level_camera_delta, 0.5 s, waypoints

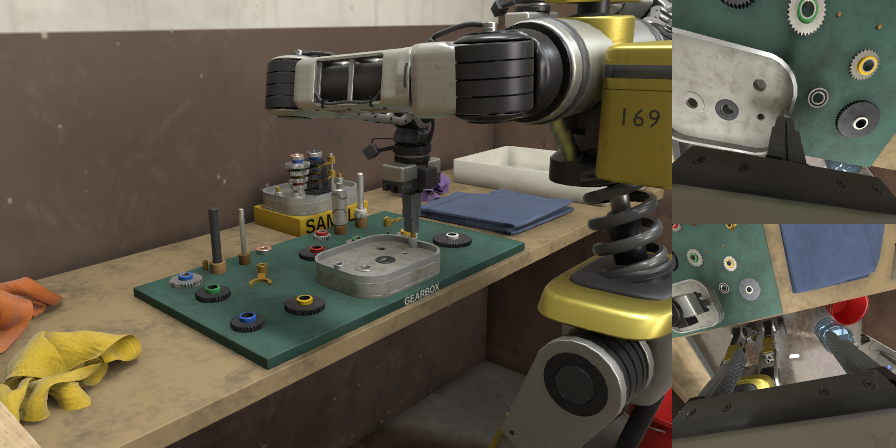R 364 89 1240, 0 100 0, 72 0 70, 110. L 130 340 1132, 0 100 1, 72 0 70, 0. Base. Camera 1228, -1 28 96, 100 3 0

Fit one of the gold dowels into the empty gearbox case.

R499500502500500500500 L477478498502500502533 B500500500
